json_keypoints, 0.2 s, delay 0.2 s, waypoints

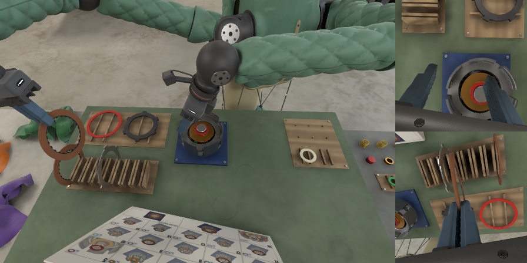R 479 -834 290, 5 16 -99, -31 -94 -17, 3. L 490 -508 192, -13 -39 -91, -87 48 -8, 63. Camera 839 -536 629, -56 10 -82, 24 97 -5
{"right": {"points": [472.4, -852.8, 408.1, 482.3, -823.1, 291.7, 475.4, -844.4, 287.9]}, "left": {"points": [505.5, -461.8, 301.5, 453.5, -488.1, 188.7, 525.7, -528.3, 195.3]}}

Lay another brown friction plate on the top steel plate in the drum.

{"right": {"points": [464.2, -790.9, 390.3, 483.3, -731.8, 287.1, 477.7, -748.8, 278.3]}, "left": {"points": [536.6, -476.8, 321.9, 475.6, -531.5, 224.9, 548.6, -569.3, 235.8]}}
